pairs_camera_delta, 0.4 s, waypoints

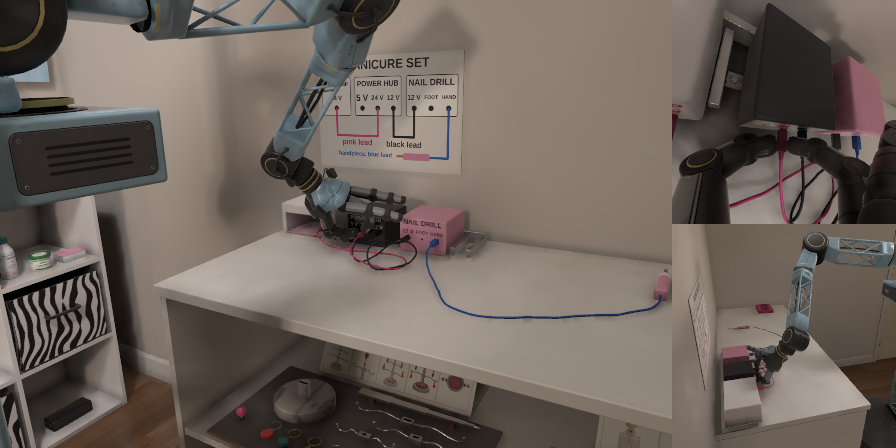R 65 20 1321, 66 63 41, 72 -39 -58, 9, tips 0 -20 158, 30 125 157, 0 12 161, -30 124 157. Base. Camera 420, -4 -96 -27

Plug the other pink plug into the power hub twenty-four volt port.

position x=+0 y=+0 z=+0 grip=-9 thumb thumb_x=+0 thumb_y=+17 thumb_z=-10 index index_x=+0 index_y=-12 index_z=+9 middle middle_x=+0 middle_y=-23 middle_z=-18 ring ring_x=+0 ring_y=-11 ring_z=+9
